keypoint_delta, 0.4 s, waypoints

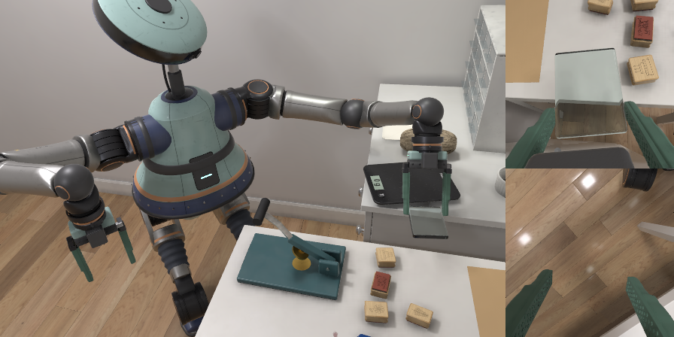R -370 684 623, 0 100 0, 88 0 47, 80. L 338 719 764, -8 83 -55, -99 0 16, 74. Camera 816, -6 59 81, 100 10 0

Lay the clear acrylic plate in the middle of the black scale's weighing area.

R500500500500499500500500500 L505499646523499488505501510
